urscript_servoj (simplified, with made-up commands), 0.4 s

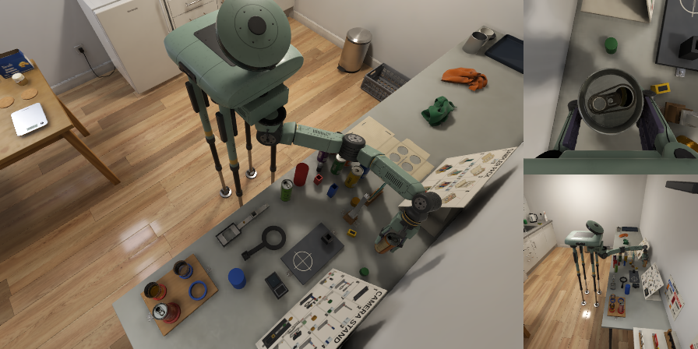R joints -42 85 68 59 84 95 61, 881 59 104, 8 -41 -91, -98 -17 0, 51. Torso joints 614. Base. Camera 792 -505 1167, -39 31 -87, 64 77 -1
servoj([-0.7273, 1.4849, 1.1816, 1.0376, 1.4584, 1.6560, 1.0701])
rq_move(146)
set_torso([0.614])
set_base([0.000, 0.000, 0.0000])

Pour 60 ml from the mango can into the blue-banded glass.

servoj([-0.7193, 1.5114, 1.1700, 1.0217, 1.4436, 1.6766, 1.0655])
rq_move(156)
set_base([0.000, 0.000, 0.0001])
